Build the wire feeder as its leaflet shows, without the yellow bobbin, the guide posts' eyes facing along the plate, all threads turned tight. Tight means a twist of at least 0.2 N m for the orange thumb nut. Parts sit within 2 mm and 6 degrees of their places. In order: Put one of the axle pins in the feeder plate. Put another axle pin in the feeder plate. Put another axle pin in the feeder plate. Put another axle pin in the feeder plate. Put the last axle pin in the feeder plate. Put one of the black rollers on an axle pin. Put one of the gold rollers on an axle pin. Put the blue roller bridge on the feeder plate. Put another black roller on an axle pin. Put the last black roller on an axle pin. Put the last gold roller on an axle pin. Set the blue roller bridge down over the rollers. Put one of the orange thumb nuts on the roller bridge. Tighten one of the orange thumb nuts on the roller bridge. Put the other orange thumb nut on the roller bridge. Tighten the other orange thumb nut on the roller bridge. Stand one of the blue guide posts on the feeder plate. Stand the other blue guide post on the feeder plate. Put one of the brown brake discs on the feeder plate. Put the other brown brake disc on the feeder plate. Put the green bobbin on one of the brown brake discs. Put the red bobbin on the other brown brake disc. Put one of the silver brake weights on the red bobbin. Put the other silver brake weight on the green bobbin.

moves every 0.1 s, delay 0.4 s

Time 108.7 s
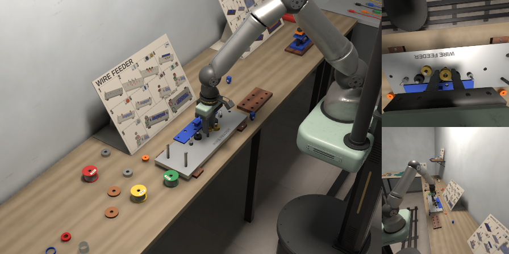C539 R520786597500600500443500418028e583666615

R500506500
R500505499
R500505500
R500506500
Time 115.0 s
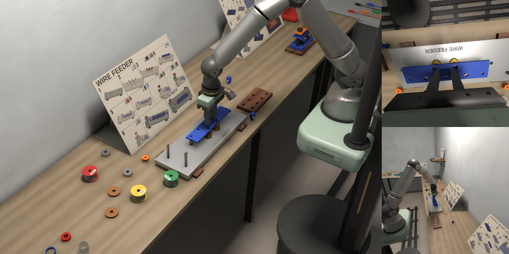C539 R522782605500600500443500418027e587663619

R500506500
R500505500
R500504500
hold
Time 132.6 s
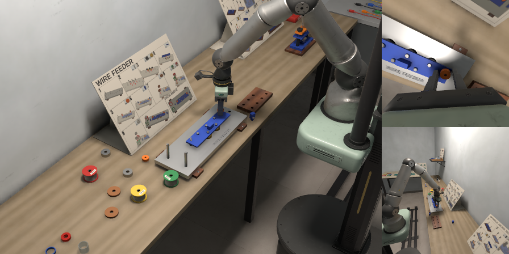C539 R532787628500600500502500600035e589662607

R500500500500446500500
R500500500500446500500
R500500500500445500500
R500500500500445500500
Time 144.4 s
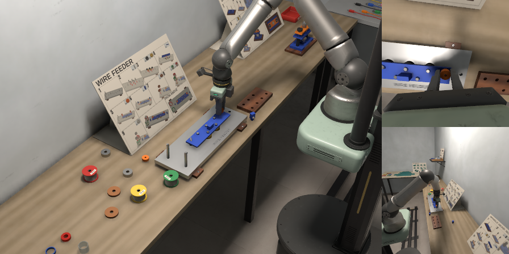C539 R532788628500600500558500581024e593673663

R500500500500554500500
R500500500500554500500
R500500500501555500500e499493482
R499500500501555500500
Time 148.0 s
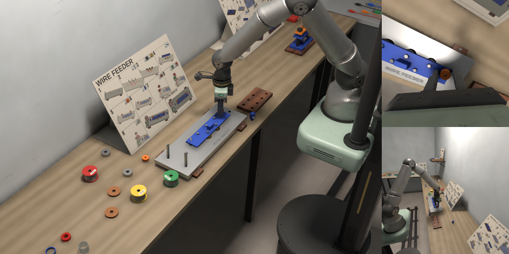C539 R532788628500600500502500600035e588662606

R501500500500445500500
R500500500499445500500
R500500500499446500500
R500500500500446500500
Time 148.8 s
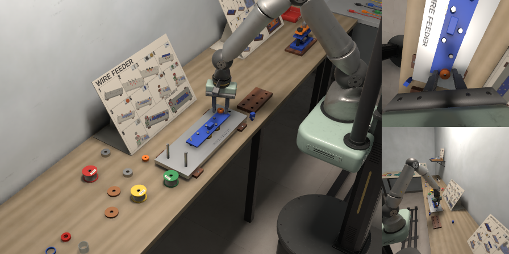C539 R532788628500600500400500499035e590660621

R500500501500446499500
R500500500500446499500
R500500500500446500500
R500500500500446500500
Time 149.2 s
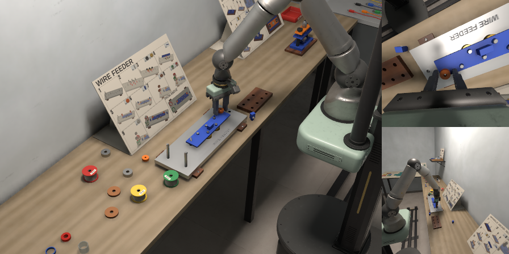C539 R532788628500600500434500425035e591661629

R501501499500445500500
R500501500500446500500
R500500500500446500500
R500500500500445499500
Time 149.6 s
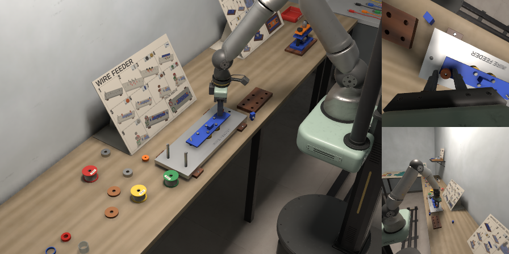C539 R532788628500600501511501401035e591662637

R500500500500445499500
R499500500499446500500
R500500500499446500500e502510524
R500500500500446500500
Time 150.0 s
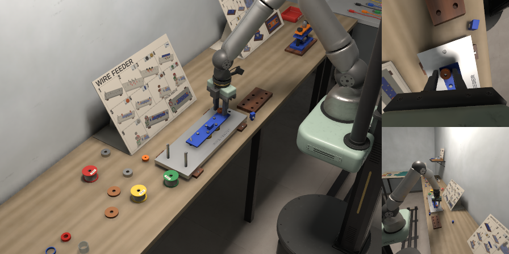C539 R532788628500600501581500441035e592664645

R501500500500446500500
R500500500500446500500
R500501500500445500500
R500501500500445500500
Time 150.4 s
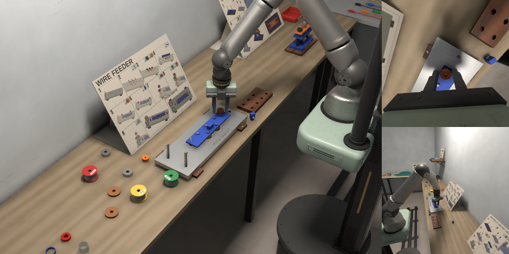C539 R532788628500600500598500520035e593668655

R500500500500446500500
R500500500500455500500e501514520
R500500500500476500500
R500500500499493500500
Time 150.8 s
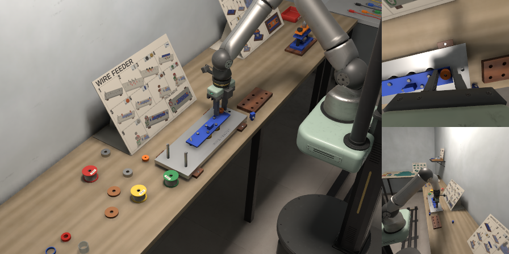C539 R532788628500600500551500586035e593673664

hold
hold
R500500500500500500465
hold
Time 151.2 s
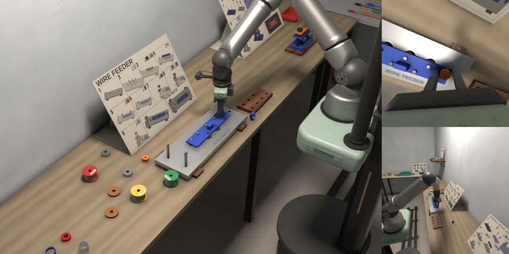C539 R532788628500600500511500599035e593677669

hold
hold
R500500500501509500500
R500500500501529500500
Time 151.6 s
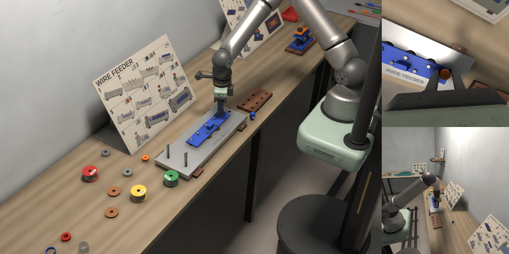C539 R532788628500600500511500599025e593677669

R500501500500546500500
R500501500500552500500
R500501500500553500500
R500501500500553500500
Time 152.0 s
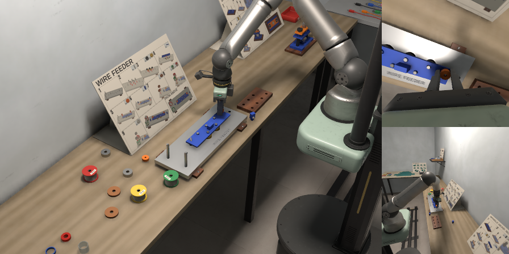C539 R532788628500600500530500595024e593676667

R500501500500552500500
R500501500500552500500
R500501500500553500500
R500501500500553500500
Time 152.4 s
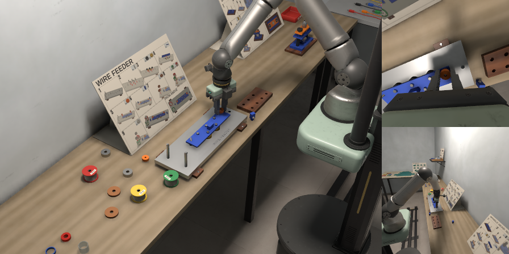C539 R532788628500600500590500544024e593670658

R500501500500553500500
R499501500500553500500
R499501500500552500500e497496483
R499501500500552499500
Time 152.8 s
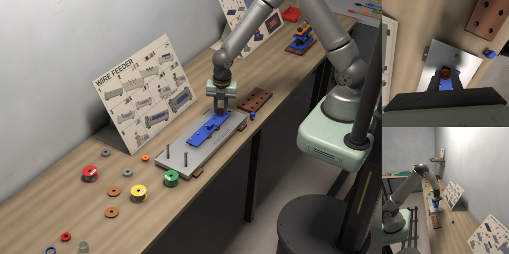C539 R532788628500600500594500466024e592665648

R499501500500553499500
R499501500500553500500
R499501500500553500500
R499501500501552500500
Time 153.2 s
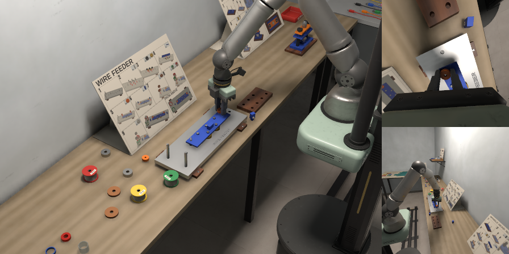C539 R532788628500600500541500409024e592663640

R499501501501552500500
R499501501500553500500
R499501501500550500500
R499501501501540500500
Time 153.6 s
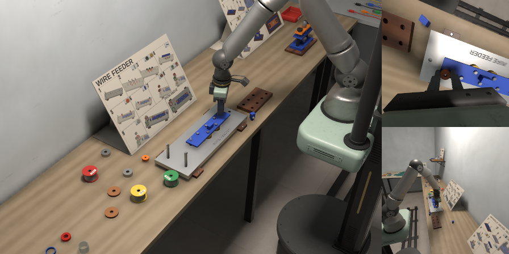C539 R532788628500600500463500407024e591661632

R499501501501533500500
R499501501500531500500
R499501501500528500500
R500500500500488500500
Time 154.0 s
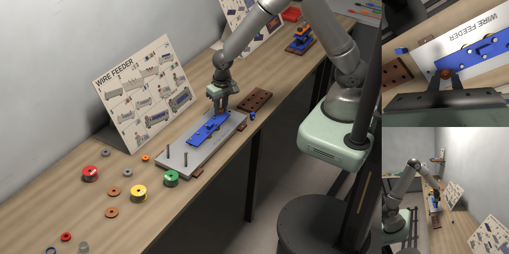C539 R532788628500600500411500454024e590660625

hold
hold
hold
hold
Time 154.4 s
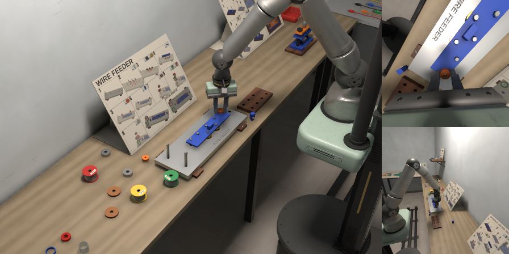C539 R532788628500600500404500473025e590660623

R500500499500522500500
R500500499500544500500
R500500500500553500500
R500500501500551500500
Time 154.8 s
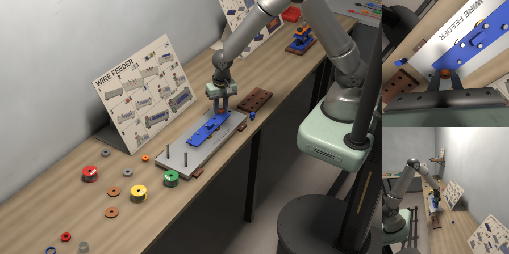C539 R532788628500600500406500466024e590660624

R500500500501532500500
hold
hold
hold
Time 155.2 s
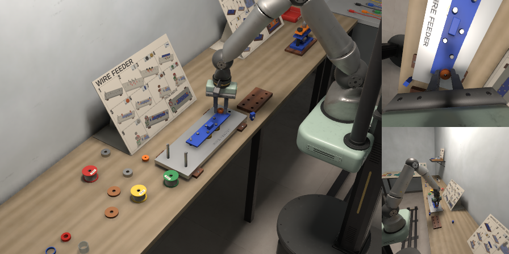C539 R532788628500600499406500535025e590661617

R500500500500501500511
hold
hold
hold
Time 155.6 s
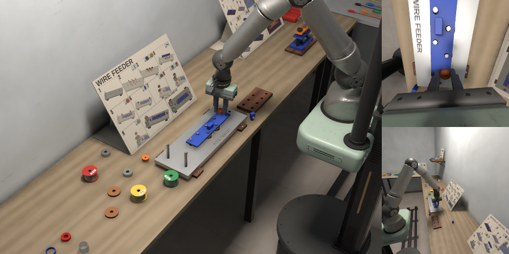C539 R532788628500600500410500544025e590661616

R500496500
R500489500
R500478500
R500466500
R500464500
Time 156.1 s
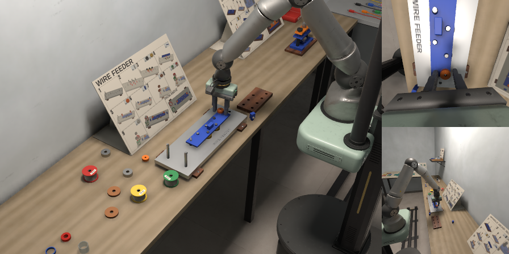C539 R532788628500600500411500545036e590660616

R500473500
R500484500
hold
R500499500
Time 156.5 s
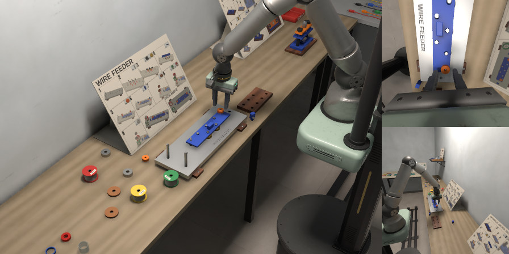C539 R532777628500600500411500545036e598655615

hold
hold
B500502500
B500509500
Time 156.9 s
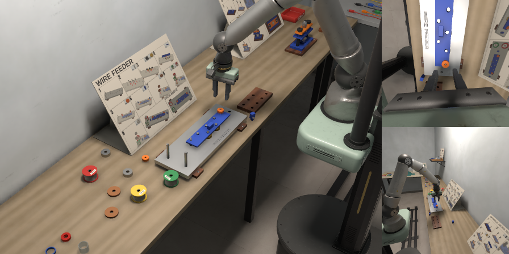C539 R532771628500600500411500545036e600654615

B500520500
B500531500
B500540499
B500547499
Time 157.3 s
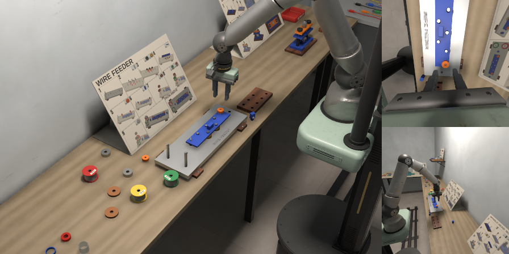C539 R532771627500600500411500545036e599654614

B500554499
B500560500
B500564500
B499566499
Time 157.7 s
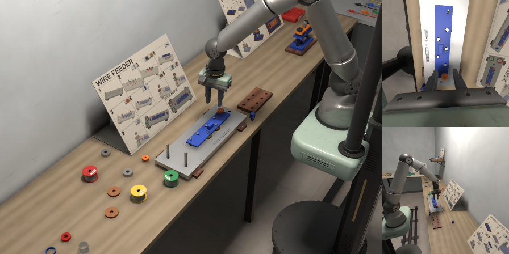C539 R522771613500600500411500545036e590654601

B499567499
B500566499
B500563499
B500559499
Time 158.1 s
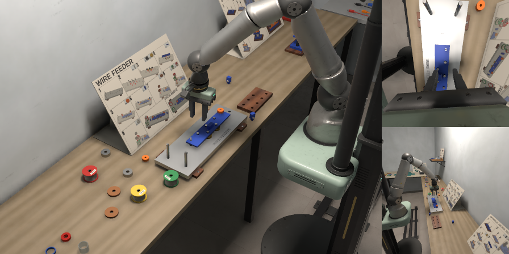C539 R506771590500600500411500545036e574654578

B500553500
B499546500
B499538499
B500530499
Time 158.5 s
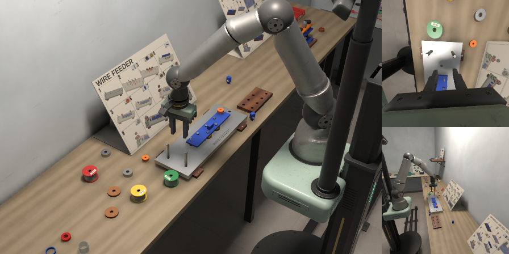C539 R490771568500600501411500545036e558654555

B500520500
B500509500
hold
hold
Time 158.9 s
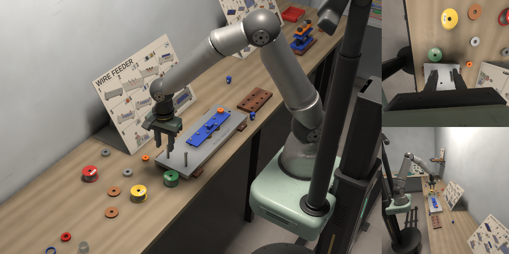C539 R480771553500600501411500545036e548654540

hold
hold
R496500506500500500506
R490500513
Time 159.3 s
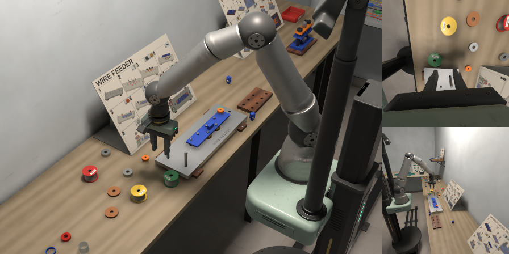C539 R479771552500600501411500545036e547654539

R482500523
R476501531
R473505534
R475510532
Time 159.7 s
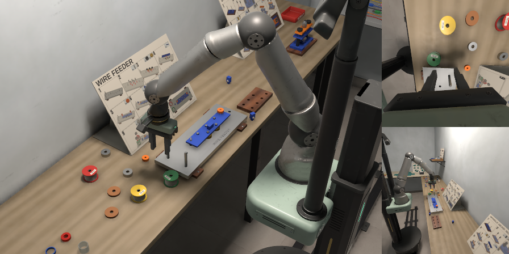C539 R477771555500600501411500545042e545655540

R481518524
R488525515
R494530507
R498531503
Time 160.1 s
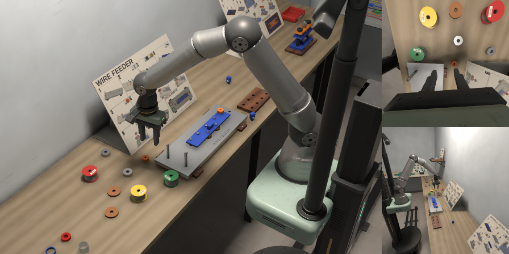C539 R466773568500600500411500545042e536661545

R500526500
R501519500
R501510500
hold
